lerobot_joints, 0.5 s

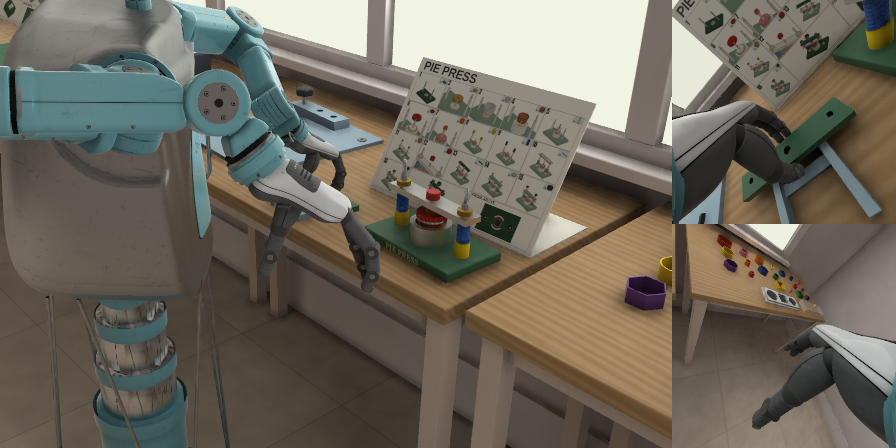R joints 74 135 -61 139 -89 52 -149, 271 -479 258, 0 0 -100, 96 -29 0, 96, tips 15 -12 123, 21 106 124, 4 106 125. L joints 74 59 -105 136 21 -91 115, 382 259 26, 1 1 -100, -89 -46 -1, 46, tips 15 -16 125, 24 -77 125, 6 -77 125. Torso joints 318. Base. Camera 165 -1267 710, 14 89 -44, 99 -15 1
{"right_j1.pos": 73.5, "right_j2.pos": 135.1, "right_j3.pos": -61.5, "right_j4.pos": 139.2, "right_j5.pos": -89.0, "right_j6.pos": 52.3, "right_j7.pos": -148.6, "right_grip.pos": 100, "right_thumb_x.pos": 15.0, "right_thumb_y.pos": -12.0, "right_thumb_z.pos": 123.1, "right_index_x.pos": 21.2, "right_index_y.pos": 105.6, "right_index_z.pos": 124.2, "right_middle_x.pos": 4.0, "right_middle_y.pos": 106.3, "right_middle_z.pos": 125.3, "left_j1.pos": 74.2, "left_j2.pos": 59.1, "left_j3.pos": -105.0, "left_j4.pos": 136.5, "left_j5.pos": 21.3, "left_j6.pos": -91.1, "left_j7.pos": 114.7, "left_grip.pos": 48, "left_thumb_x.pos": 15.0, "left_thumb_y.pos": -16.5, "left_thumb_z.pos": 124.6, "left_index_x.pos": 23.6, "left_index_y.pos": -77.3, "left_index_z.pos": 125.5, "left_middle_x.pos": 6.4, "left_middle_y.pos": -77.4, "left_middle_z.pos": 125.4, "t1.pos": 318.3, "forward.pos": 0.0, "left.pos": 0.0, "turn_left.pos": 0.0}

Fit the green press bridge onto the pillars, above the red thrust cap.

{"right_j1.pos": 73.5, "right_j2.pos": 135.1, "right_j3.pos": -61.5, "right_j4.pos": 139.2, "right_j5.pos": -89.0, "right_j6.pos": 52.3, "right_j7.pos": -148.6, "right_grip.pos": 100, "right_thumb_x.pos": 15.0, "right_thumb_y.pos": -12.0, "right_thumb_z.pos": 123.1, "right_index_x.pos": 21.2, "right_index_y.pos": 105.6, "right_index_z.pos": 124.3, "right_middle_x.pos": 4.0, "right_middle_y.pos": 106.3, "right_middle_z.pos": 125.3, "left_j1.pos": 74.2, "left_j2.pos": 59.1, "left_j3.pos": -105.0, "left_j4.pos": 136.5, "left_j5.pos": 21.3, "left_j6.pos": -91.1, "left_j7.pos": 114.7, "left_grip.pos": 20, "left_thumb_x.pos": 16.0, "left_thumb_y.pos": -36.6, "left_thumb_z.pos": 120.8, "left_index_x.pos": 22.7, "left_index_y.pos": -64.1, "left_index_z.pos": 123.7, "left_middle_x.pos": 6.4, "left_middle_y.pos": -64.1, "left_middle_z.pos": 122.7, "t1.pos": 318.3, "forward.pos": 0.0, "left.pos": -0.1, "turn_left.pos": 0.0}
